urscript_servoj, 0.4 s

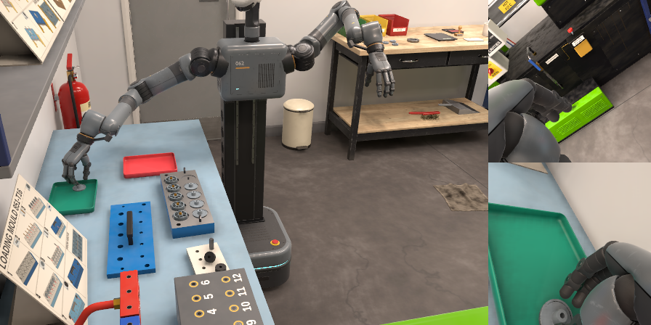R joints -17 62 18 86 42 -59 41, 416 -728 45, -1 1 -100, 64 -77 -1, 28, tips 17 24 124, 26 69 124, 6 69 125, -13 40 66. L joints 62 142 -51 138 112 -49 28, 424 405 330, -1 0 -100, -100 -7 1, 96, tips 17 13 122, 29 -106 123, 6 -107 125, -18 -107 121. Torso joints 641. Base. Camera 2062 -456 928, -87 18 -46, 20 98 1
servoj([-0.2925, 1.0883, 0.3117, 1.5034, 0.7265, -1.0292, 0.7076]) # right
rq_move(180) # right
set_thumb([0.017, 0.024, 0.124]) # right
set_index([0.026, 0.069, 0.124]) # right
set_middle([0.006, 0.069, 0.125]) # right
set_ring([-0.013, 0.040, 0.066]) # right
servoj([1.0756, 2.4802, -0.8876, 2.4048, 1.9525, -0.8624, 0.4860]) # left
rq_move(0) # left
set_thumb([0.017, 0.013, 0.122]) # left
set_index([0.029, -0.106, 0.123]) # left
set_middle([0.006, -0.107, 0.125]) # left
set_ring([-0.018, -0.107, 0.121]) # left
set_torso([0.641])
set_base([0.000, 0.000, 0.0000])

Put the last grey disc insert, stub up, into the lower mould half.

servoj([-0.2695, 1.0874, 0.2903, 1.4666, 0.7337, -1.0161, 0.6923]) # right
rq_move(205) # right
set_thumb([0.017, 0.030, 0.124]) # right
set_index([0.026, 0.065, 0.124]) # right
set_middle([0.006, 0.063, 0.125]) # right
set_ring([-0.013, 0.041, 0.066]) # right
set_base([0.000, 0.000, 0.0003])
